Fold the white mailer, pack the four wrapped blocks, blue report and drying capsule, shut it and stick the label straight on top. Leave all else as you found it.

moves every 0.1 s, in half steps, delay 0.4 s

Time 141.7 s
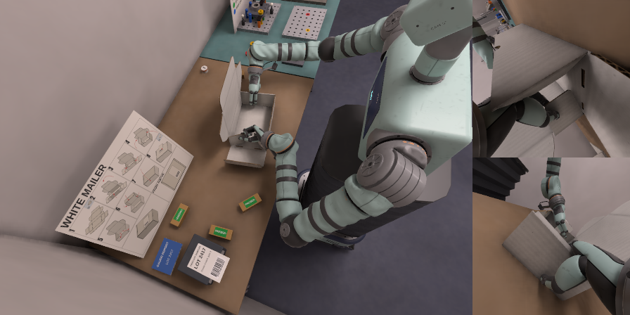C562 R496719428493596474476473407008t513528603i518548605m503549605e574684457 L481711378406534497501495400000t513460603i513452606m505462553e523691284

R502512504t501507498i500492497m500497499
R502516504
R502522504 Li510539471
R502524504t500505499i499492497m500497499
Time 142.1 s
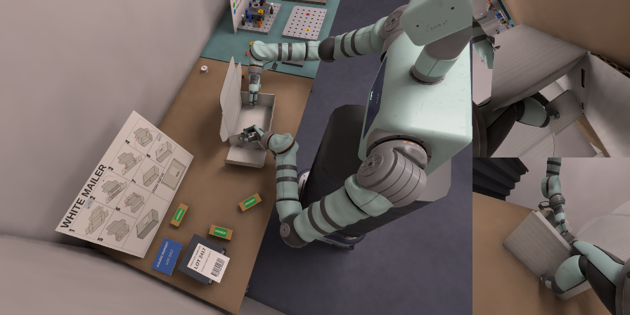C562 R496720428493596474476473407007t513529602i517547604m504548604e574684457 L481711378406534497501495400000t513460603i513452606m505462553e523691284

R502528504
R502532504
R502532504
R502532504
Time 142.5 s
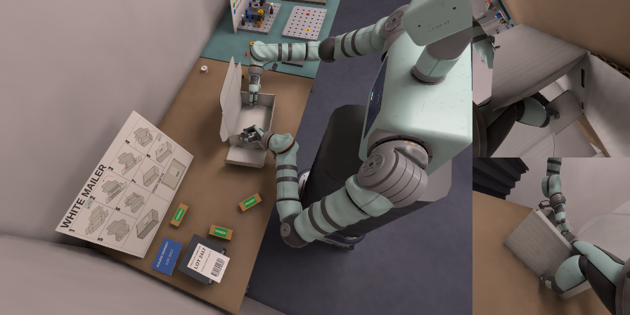C562 R496720428492596474476473407005t513529602i517546604m503548604e573684457 L481711378406534497501495400000t513460603i513452606m505462553e523691284

R502534504
hold
R496500502500500500500 L496500502500500500500
hold
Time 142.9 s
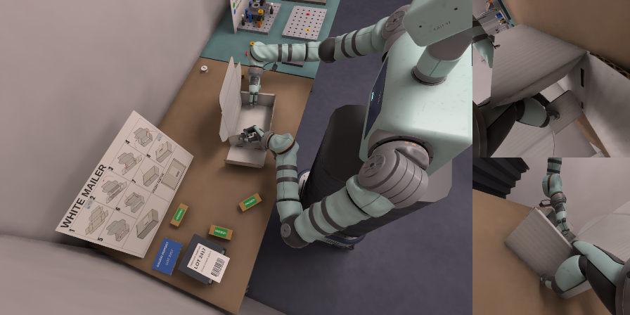C562 R496721428492596474476473407006t513528602i517546604m503547604e573684457 L481711378406534497501495400000t513461603i513452606m505462553e523691284

R498504503
Rt501509498i500491498m500495499
hold
Ri500491497
R504504500500500500500t501505499i500495498m500498499
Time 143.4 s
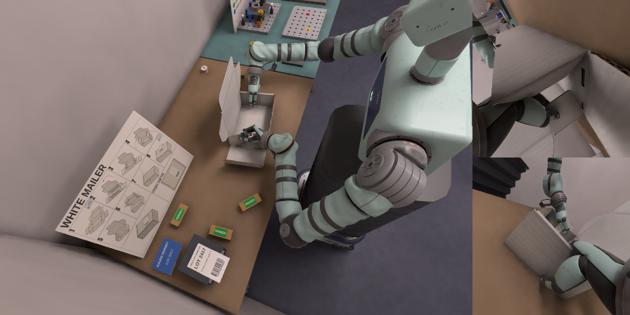C562 R495721428493596474476473407006t513528603i517546604m503547604e573684457 L480711378406535497501495400000t513461603i513452606m505462553e522691283

R509502501501500498500t500501499i499500499m500500499
R510500499507498497500t500499500i499502500m500502500
R508498498511500498500t500498500i499502500m500502500
R504494498514500497500t500498500i500502500m500502500
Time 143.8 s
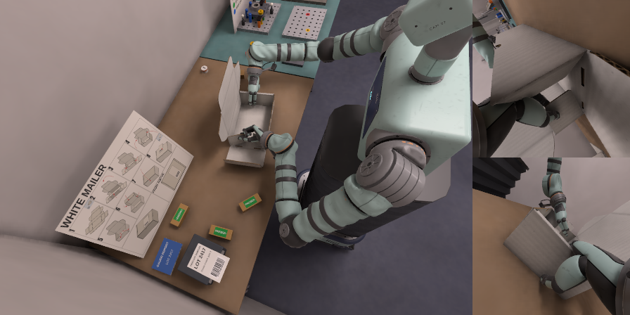C562 R495720428493596475476474407005t513528603i518545605m503546605e573684457 L480711378406535497501495400000t514461603i513452606m505462553e523691283

R502490497518500495500t500497500i500502499m500503499
R500488496517500496500t500491501i500512500m500511500
R499486497511500498500t500486501i501519499m500515500
R501488498508500498500t500489501i501516500
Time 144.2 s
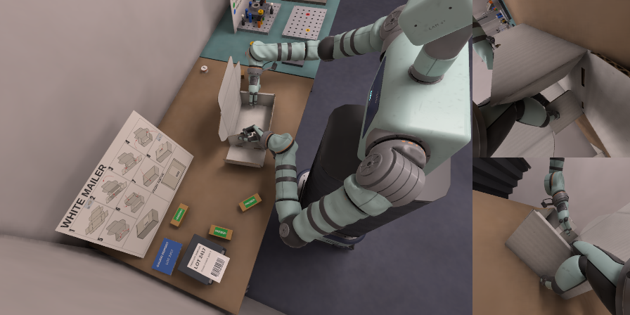C562 R496720428495598481475480405009t512527603i517548605m503549605e574683458 L480711378406535498501495400000t514461603i513452606m505462553e522691283

Ri501508500
Rm501503500 Lt504468478
hold
hold
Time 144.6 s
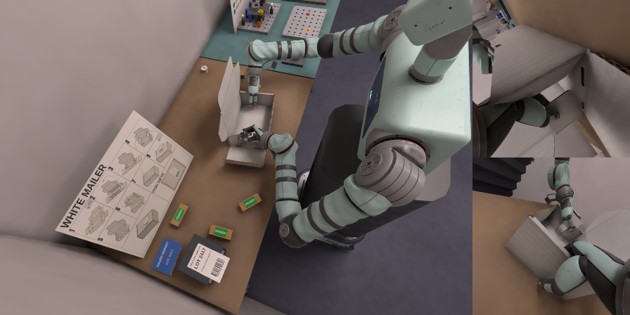C562 R496718428498600491475491404031t512517604i517561605m503560605e572681460 L480711378406535498501495400000t514461603i513452606m505462553e523691283

hold
hold
R502498497
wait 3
R500474500503500499500t501495500i500505500m500506500
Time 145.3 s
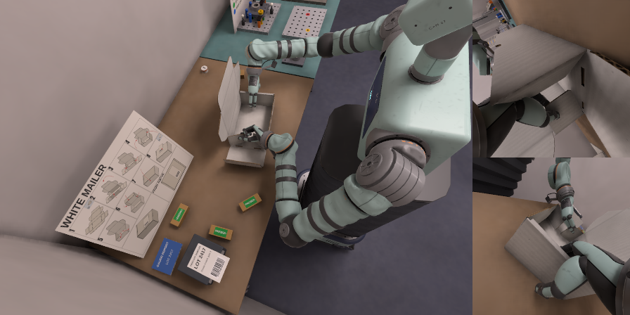C562 R496718428498600493475492403040t512513604i518566605m504565605e572681460 L480711378406535497501495400000t513461603i513452606m505462553e523691283

R498448499507500497500t501490500i500511500m500511500
R495424497508502495500t501484500i500516500m500516500
R493414493509506496500t500486500i500513500m500513500
R493436481507518497500t500491500
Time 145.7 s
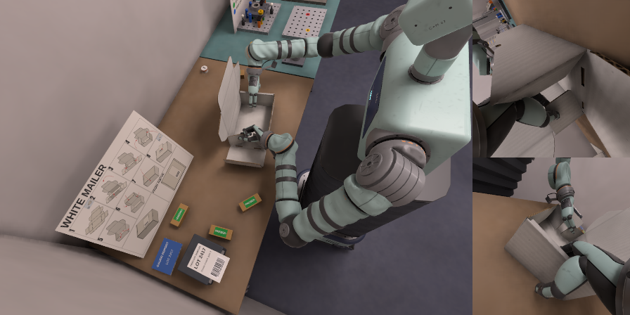C562 R496714428498600494475494403044t512511604i518568605m504568605e572680460 L480711378406535497501495400000t513461603i513452606m505462553e523691283

R490466470503530499500
R490486467500534500500
R491496466500534500500
R493500467500536500500
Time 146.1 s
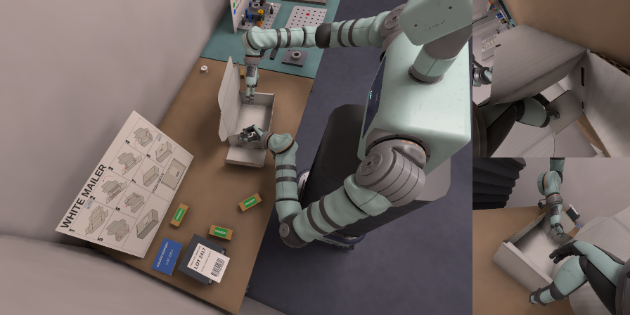C562 R495701426500600500468500405073t513496604i518582605m504582605e568672465 L480711378406535498501495400000t513461603i513452606m505462553e523691283

R493498467499536502500e502520485
R492498464499536502500
R492500464500536500500
R493508467500534500500
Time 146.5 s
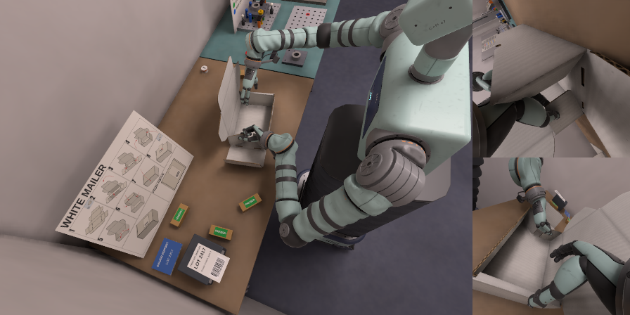C562 R492699418501600500441501419075t513495604i518583605m504583605e569673464 L480711378406535497501495400000t513461603i513452606m505462553e523691283

R492522469500532500500 Lt504469479i510539470
R495552478500524500500
R499578487501514503500
R502584494
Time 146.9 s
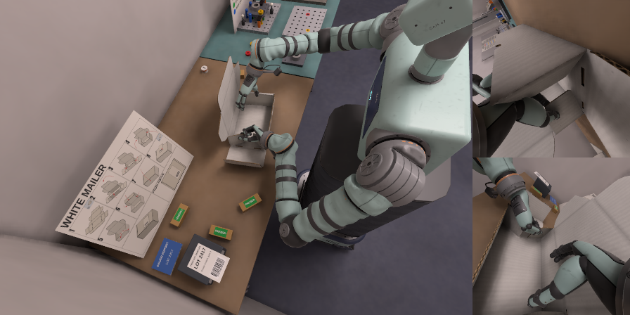C562 R490701411501600500422501438075t513495604i518583605m504583605e568677460 L480711378406535497501495400000t513461603i513452606m505462553e523691283

R504572498
R503550499
R502530501
R503516499501500498500
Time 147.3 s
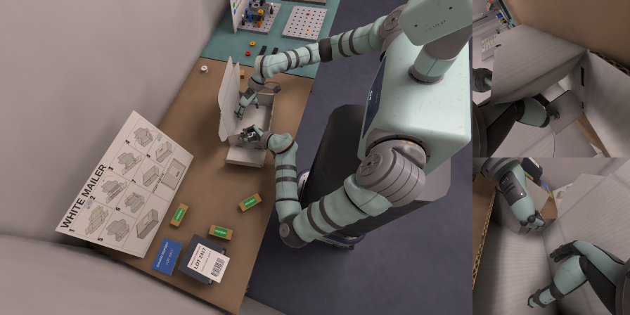C562 R490718408500600500416500446075t513495604i518583605m504583605e572685455 L480711378406535497501495400000t513461603i513453606m505462553e523691283

R502516501
Rm500502502
R503516502
Lt502475486i507532480
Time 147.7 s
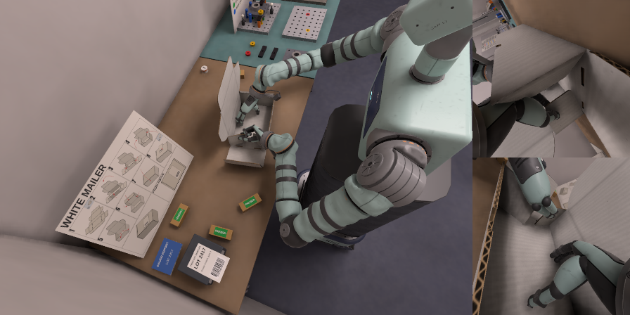C562 R489721408499600500416499446075t512495604i518583605m504582604e573687453 L480711378406535497501495400000t513461603i513453606m505462553e522690283

Rm500503502 L502500501t500491496i502512495
L500498500t500501500i500499500
Rt501501500m500504502 L500496500i500498500
Rt501502501m499504503 L500494500t500501500i500498500
Lt500502500i500498500
Lt500507500i499495499m500500501
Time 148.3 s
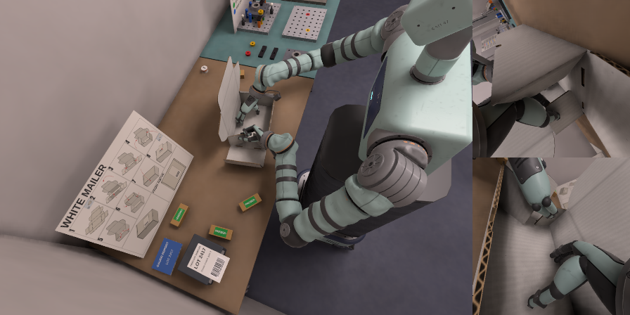C562 R489721408499600500416499446075t512495604i518583605m504582604e573687453 L480711378406535497501495400000t513462603i513452606m505462553e522691283

Rm500505502 Lt499515500i499491499m500500502
Lt499516500i499494500m500501506
Rm500505501 Lt500515500i500497500m500501504
Rm500506501 Lt500511500m500501506
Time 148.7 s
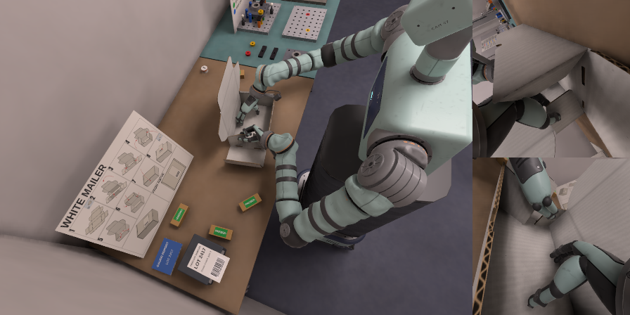C562 R490721408498600499416498446074t512496605i518583605m503582606e574687453 L480710378406534497501495400000t513465604i513449606m505462553e522690283

L499500502m500500504
Lt500503500m500500504
Lt500500501
Rm500506500 L497500501t500498501m500500502
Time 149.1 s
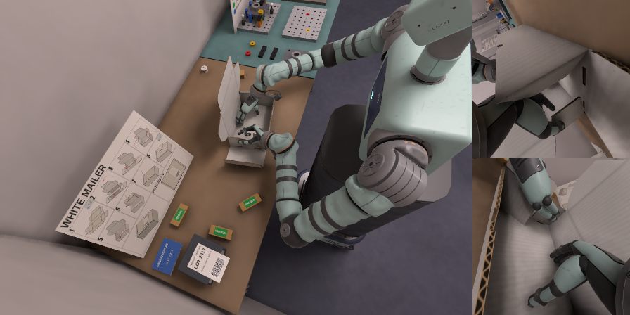C562 R490721408498600499416498446074t512496605i518583605m503582606e574687453 L481710378406534497501495400017t513482604i513443605m505464558e522690283

Lt500496501
Rt501500499m500507500 Lt500495500
Lt500494500
L499486502t500505500i500492500
Rt502500500 L499464502t500513499i500486500
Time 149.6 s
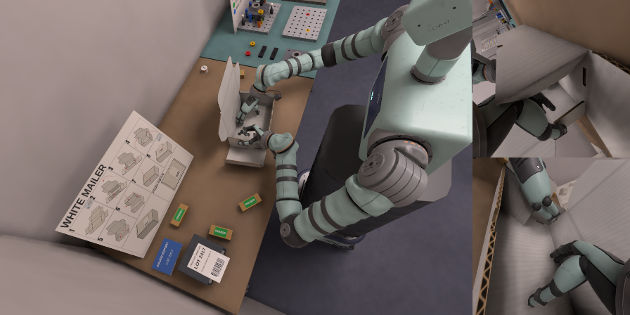C562 R490721408498600499416498446074t512496605i518583605m503582606e574687453 L481711378406534497501495400019t513485605i513443605m505464562e522691284

L498440499500500496500t501522499i500482500
Rm499507501 L499422494502502489500t500520499i500481500
L498424489503502481500t500518499i500482499e471470493
L498446485504504472500t500512499i500486498e470466488
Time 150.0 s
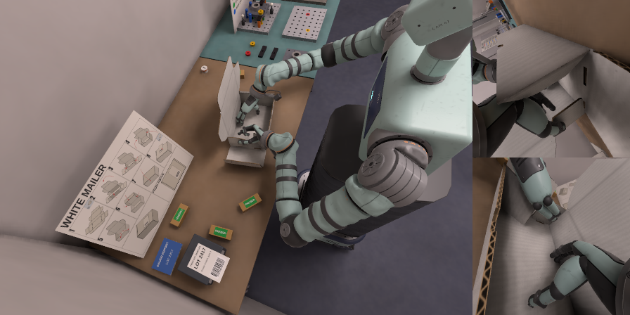C562 R490721408498600499416498446074t512496604i518583605m504583605e574687453 L481708378406535497501495400018t513483605i513440605m505464563e522690284

L499466483505506465500
L500476481506506464500
L500478481506506464500
Rt502500501m499508501 L497482482504506464500
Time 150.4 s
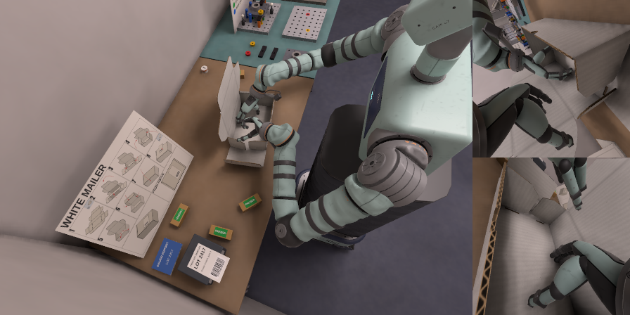C562 R490721408498600499416498446074t513496604i518583605m504583605e574687453 L481693376412548500498497400056t513508604i513414605m505464563e516684282

L497486482504506464500
L497488482506506464500
Rt502499500 L497488482506506464500
L497488482505506463500
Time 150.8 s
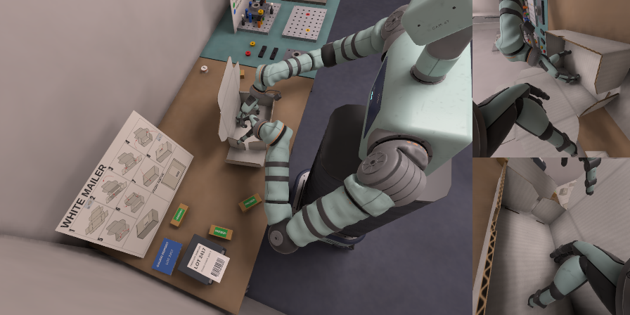C562 R490721408498600499416498446074t512496604i518583605m503582605e574687453 L482689372428569507493503400061t513511603i513411604m505464563e512677276

Rm499509500 L497490482505506463500
L497490482506506464500
L497488482506506464500
L495490482508506465500
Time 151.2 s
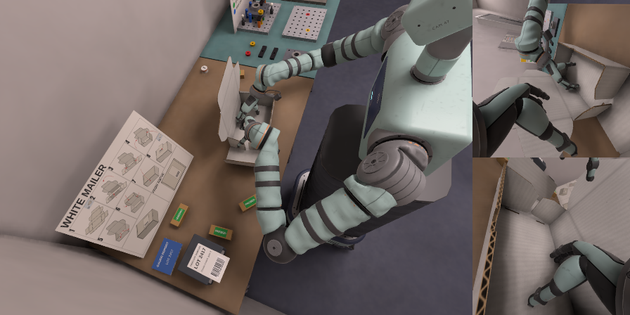C562 R490721408498600499416498446074t513496605i518583605m503582605e574687453 L483687369447584512491509401061t513511603i513411604m505464563e509668270

Rt502499499 L494492484511506464500
Rm500510500 L494492484513506465500
L491494487516506467500
L488498492522504473500
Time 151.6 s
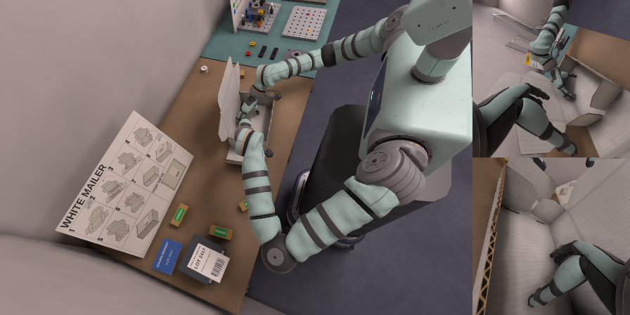C562 R490721408498600499416498446074t513496605i518583605m503582605e574687453 L483685364476595520490518402061t513511603i513411604m505464563e508662265

Rt502499500 L484502499528502482500
L479506503533498490500
Rm499510500 L482506505527496496500
hold
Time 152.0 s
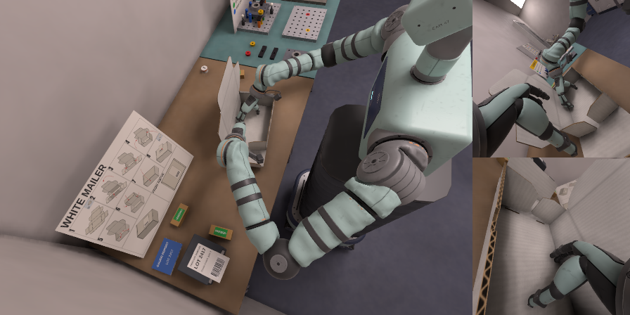C562 R490721408498600499416498446074t513496604i518583605m504583605e574687453 L483684362497595531491530405061t513511603i513411604m505464563e510663263

hold
hold
hold
hold
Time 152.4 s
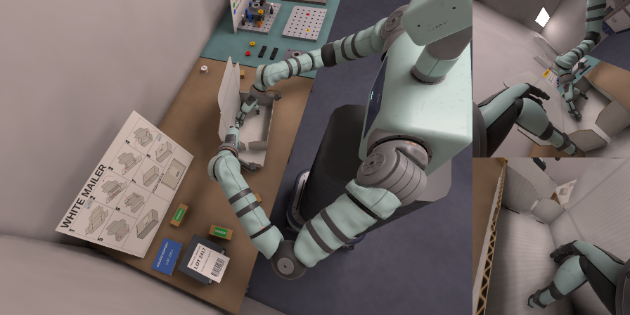C562 R490721408498600499416498446075t513496604i518583605m504583605e574687453 L480685363503587549494549413061t513511603i513411604m505464563e515671264

hold
Rm499511500
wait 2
Lt500502499i501497499m500499503
Lt500508496i502490495m499491518
Lt498515491i504483490m498464533
Lt499518488i504483488m498437528
Lt500513490i503487490m499437513
Lt501507493
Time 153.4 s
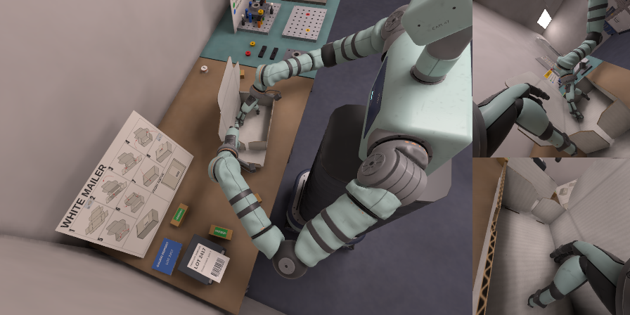C562 R490721408498600499416498446074t513496604i518583605m503583605e574687453 L480685363503587549494549413062t513511603i513410603m505463564e515671263

Rm499512500 Lt501503496m500479492
hold
L497500498503500499500t500499501i500503502m500500502
L496508481510500499500t500493506i500508507m500509508
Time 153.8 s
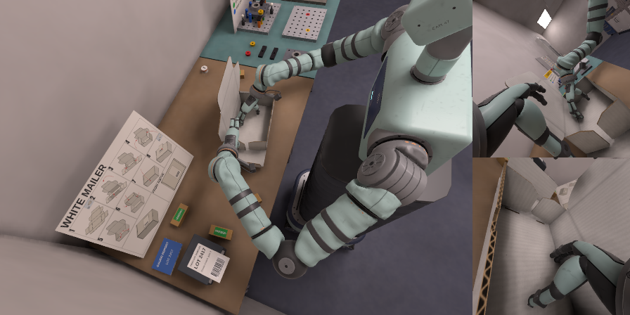C562 R490721408498600499416498446074t513496604i518583605m503583605e574687453 L480685363503587549494549413080t512529591i517392591m503403597e515671263

L494522461520500498500t500489509i500512509m500511509
L494548458523500498500i500504503m500502501
L496574469520500498500t500489506i500507503m500503500
Rm499509500 L499586490515500498500t500503498i500504503m500503502
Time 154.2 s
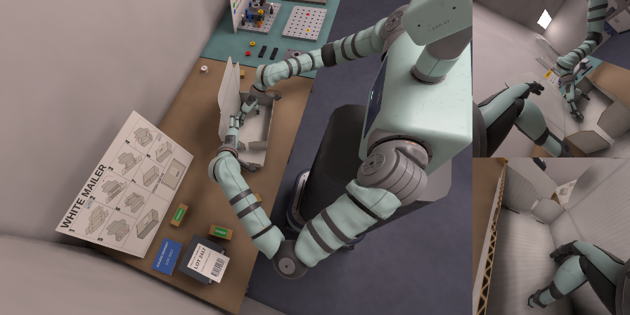C562 R490721408498600499416498446075t513496604i518583605m503584605e574687453 L479686362503585552495552415080t513529591i517393592m503393594e517673262

Rm499508500 L502588508510500499500t500503498i500503503
Rm500507500 L506568525506500499500t500503499i501502502
L507542533506498499500t500499501
Rm500506500 L506518528t500496502
